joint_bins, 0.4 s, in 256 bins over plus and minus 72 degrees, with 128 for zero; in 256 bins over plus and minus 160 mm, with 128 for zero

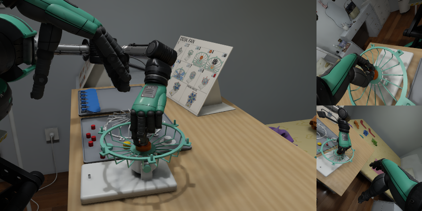R joints 106 79 -51 126 -80 89 -154, 419 -238 322, 0 0 -100, 91 42 0, 96, tips 15 -12 123, 21 106 124, 4 106 125, -13 107 122, -28 104 102. L joints 95 34 -79 92 113 -73 -53, 490 5 115, -1 -2 -100, 29 96 -2, 1, tips 18 -38 122, 29 -58 127, 5 -50 120, -10 -43 56, -22 -42 51. Torso joints 160. Base. Camera 540 -647 442, -2 94 -34, 100 2 -1

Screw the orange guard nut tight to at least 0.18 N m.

128 128 128 128 128 128 128 255 128 128 128 128 128 128 128 128 128 128 128 128 128 128 128 128 128 128 128 128 128 128 27 128 142 132 130 111 132 128 123 129 128 128 128 128 128 128 128 128 128 128
